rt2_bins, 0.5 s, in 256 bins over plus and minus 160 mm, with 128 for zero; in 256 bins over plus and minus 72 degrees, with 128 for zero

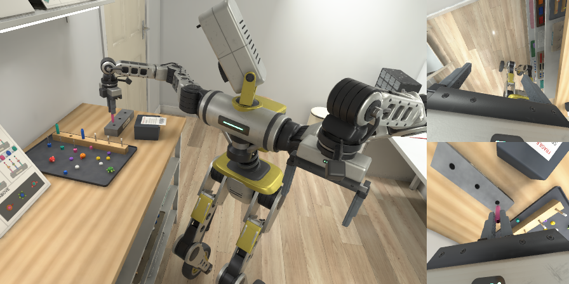R 94 -646 118, 0 0 -100, 14 99 0, 11. L 384 348 374, 0 0 -100, 0 -100 0, 110. Base. Camera 859 404 742, -72 -46 -52, -58 81 10

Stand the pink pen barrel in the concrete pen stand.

0 127 129 127 128 128 127 235 128 128 128 128 128 128 0 128 128 128
